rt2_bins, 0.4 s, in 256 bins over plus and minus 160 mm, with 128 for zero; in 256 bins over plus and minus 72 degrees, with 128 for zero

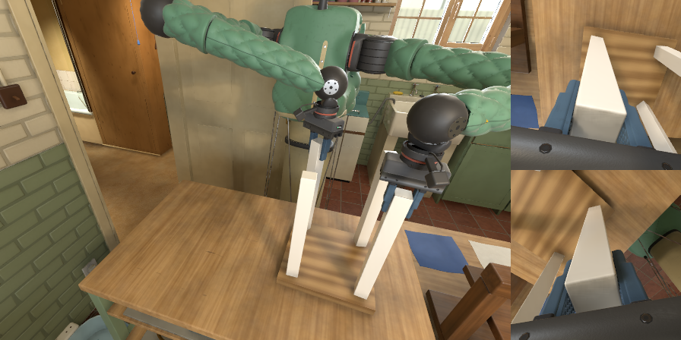R 542 156 345, 0 0 -100, -51 -86 0, 36. L 722 373 346, 0 0 -100, 0 -100 0, 36. Camera 1242 252 700, -78 -34 -53, -41 91 3

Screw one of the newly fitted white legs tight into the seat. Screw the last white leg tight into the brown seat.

0 128 128 128 128 128 137 116 129 128 128 128 128 137 116
